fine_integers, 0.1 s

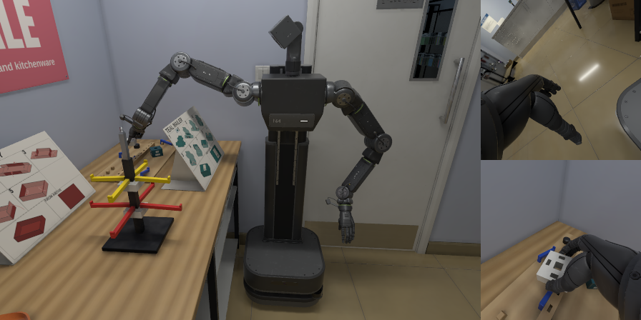R 66 -782 922, 10 -51 -86, -98 -22 2, 52, tips 12 7 105, 17 72 105, 3 72 105, -8 34 55, -18 33 50. L 170 268 491, 0 0 -100, -100 0 0, 81, tips 13 10 103, 18 -89 104, 3 -90 105, -11 -90 102, -24 -88 86. Base. Camera 1354 -103 1386, -91 -9 -39, -9 100 -2
6579,-78223,92237,21337,-16998,5756,5224,1207,724,10504,1683,7202,10534,252,7216,10522,-847,3351,5503,-1821,3264,4963,17024,26791,49147,22210,-22205,-10,8060,1262,1036,10329,1774,-8903,10426,336,-8953,10525,-1055,-9010,10210,-2367,-8787,8575,0,0,0

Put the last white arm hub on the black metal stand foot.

13038,-76181,95207,22844,-15539,6140,3740,1254,1571,10493,1674,6900,10535,284,6837,10444,-835,3374,5574,-1801,3266,4963,17017,26779,49150,22209,-22204,-4,8060,1260,1030,10331,1775,-8900,10427,336,-8949,10526,-1057,-9013,10209,-2368,-8785,8576,4,-5,0
